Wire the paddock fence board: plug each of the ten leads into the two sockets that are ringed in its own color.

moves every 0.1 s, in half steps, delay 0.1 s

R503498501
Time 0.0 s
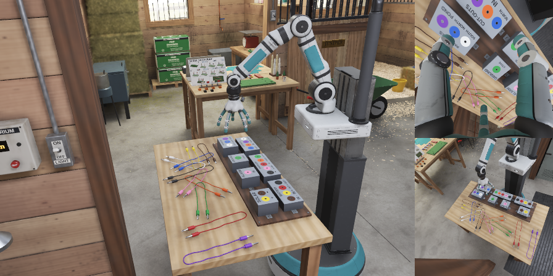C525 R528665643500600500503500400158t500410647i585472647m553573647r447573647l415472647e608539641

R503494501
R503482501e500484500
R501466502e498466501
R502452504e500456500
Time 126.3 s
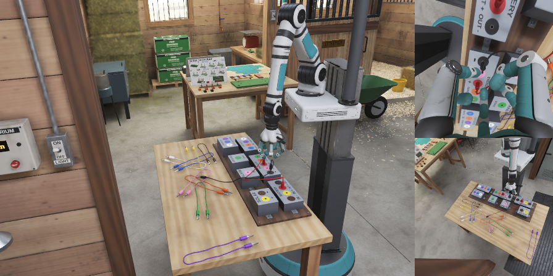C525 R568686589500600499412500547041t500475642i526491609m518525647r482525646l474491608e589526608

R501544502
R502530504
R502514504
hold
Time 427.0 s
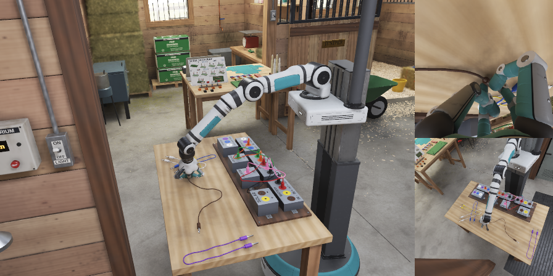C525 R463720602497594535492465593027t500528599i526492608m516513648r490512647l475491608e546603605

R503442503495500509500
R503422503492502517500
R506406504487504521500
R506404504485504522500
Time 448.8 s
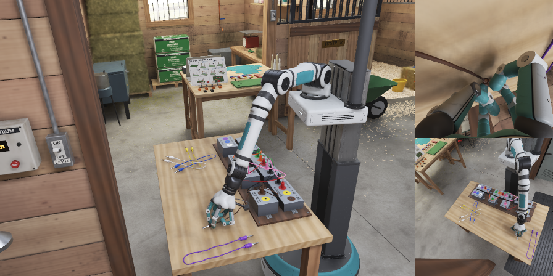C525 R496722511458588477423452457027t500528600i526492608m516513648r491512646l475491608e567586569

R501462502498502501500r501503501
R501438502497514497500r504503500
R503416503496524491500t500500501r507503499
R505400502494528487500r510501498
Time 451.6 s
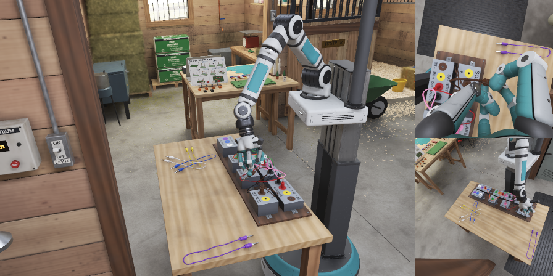C525 R540666522516588456418537544029t500528600i526492608m515513648r490517648l475491608e582534592

R567488519488522472500
R565490520488522472500
R566492522488522472500
R568494521488522472500
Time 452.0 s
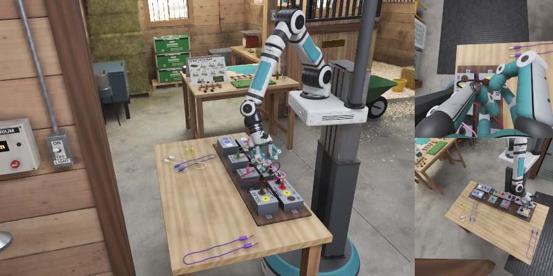C525 R555664526525580445436556553029t500528600i526492608m515513648r490517648l475491608e585530596

R568496521488522472500
R565498520489522474500
R566504522489522474500
R565512520486522473500
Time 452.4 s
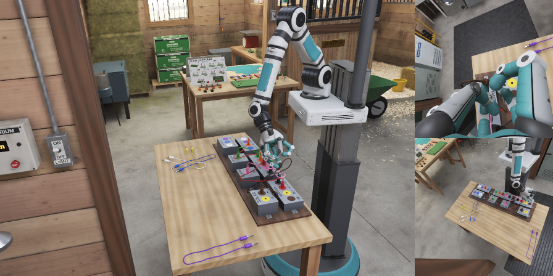C525 R571663530529568433461573557029t500528600i526492608m515513648r490517648l475491608e586528598

R553528516486522473500
R538544512489522474500
R521558508489522474500
R507564506488522472500
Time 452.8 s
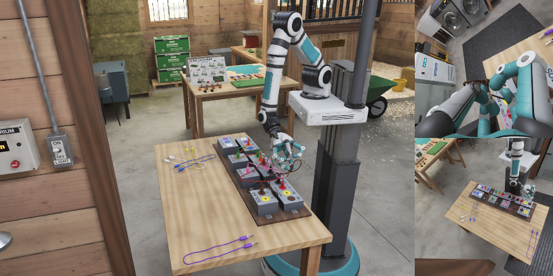C525 R580669532530557423483582555029t500528600i526492608m515513648r490517648l475491608e581534594

R502568504489522474500
R502568504490520478500
R502564504494512487500
R503554503
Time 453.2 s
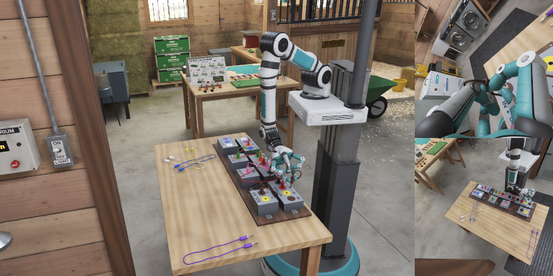C525 R581683532526545415508587549029t500528600i526492608m515513648r490517648l475491608e567553588

R503540503
R503526503
hold
hold
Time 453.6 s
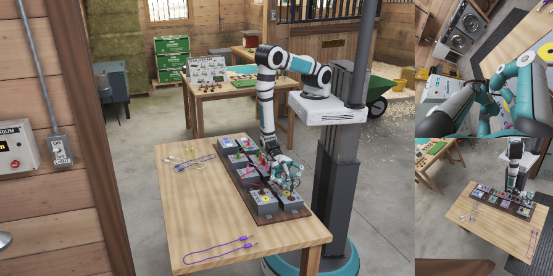C525 R581693533526544414511587548029t500528600i526492608m515512648r490517648l475491608e562564585

R503498501
hold
hold
hold
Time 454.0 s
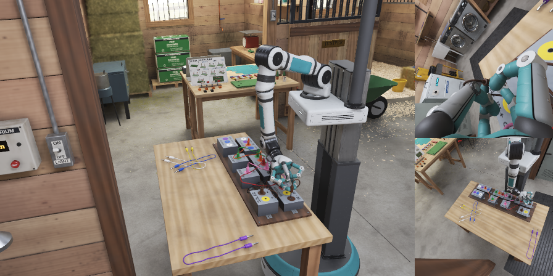C525 R581693532526544414510587548029t500528600i526492608m515512648r490517648l475491608e562564585

R501500502501500493500
R501502502501500487500
R501500502500500489500
hold
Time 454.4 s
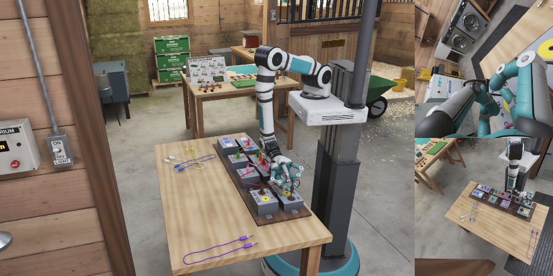C525 R581694532528543414515586548029t500528600i526492608m515512648r490517648l475491608e562565585

hold
hold
R503500503
hold
R502502504
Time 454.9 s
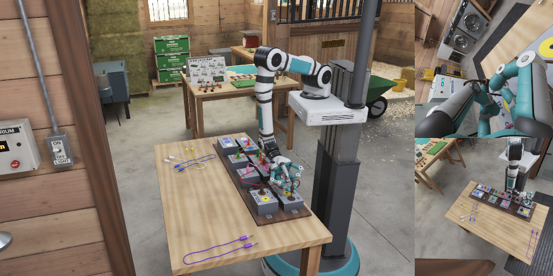C525 R581694532529543414516586548029t500528600i526492608m515512648r490517648l475491608e561565585

R501504502
R503506501
R503508501
R501510502
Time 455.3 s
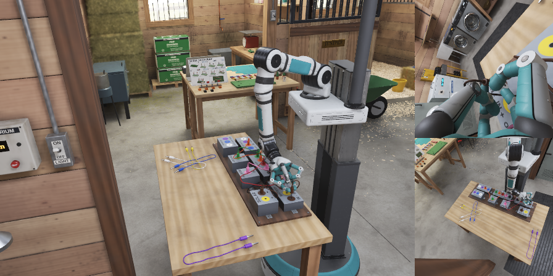C525 R581695532529543414516586548029t500528600i526492608m515512648r490517648l475491608e561566585

R501510502
R502506504
R503502503
hold
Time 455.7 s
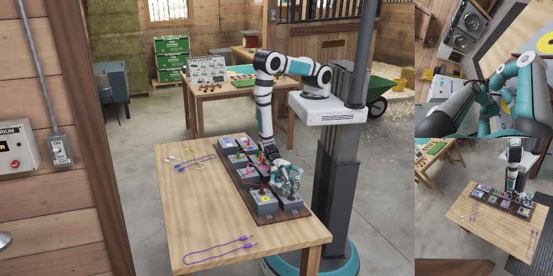C525 R581697533529543414516586548029t500528600i526492608m515512648r490517648l475491608e560569585

hold
Rt500500499m503505500r497505500
hold
Rr497505500
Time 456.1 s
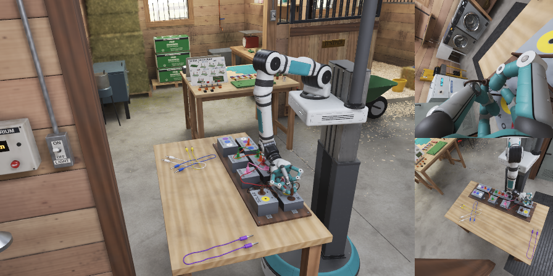C525 R581697532529543414516586548033t500528600i526492608m517514647r488519648l475491608e560569585

Rm503505500r496504499
Rt500500501m502505499r496504499
Rm501506499r495503499
Rm501507500r495504500
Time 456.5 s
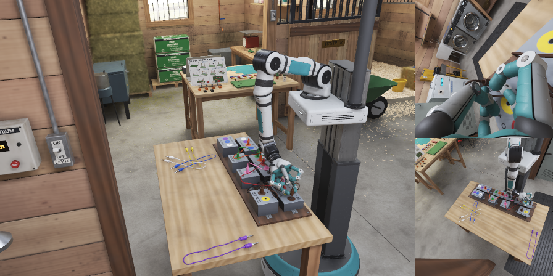C525 R581697532529543414516586549038t500528600i526492608m518518646r486523647l475491608e560569585

Rm502508501r494505500
Rm503507501r495504500
Rt500500499
Rm502503500
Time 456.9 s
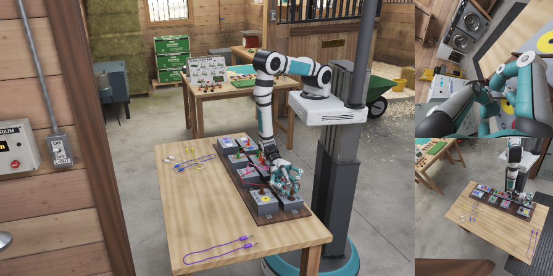C525 R581697532529543414516586549046t500528600i526492608m519526647r482527646l475491608e560569585

hold
R501496502500500500500
R501486502508494508500t500500501
R501476502517486514500
R502476499521482519500
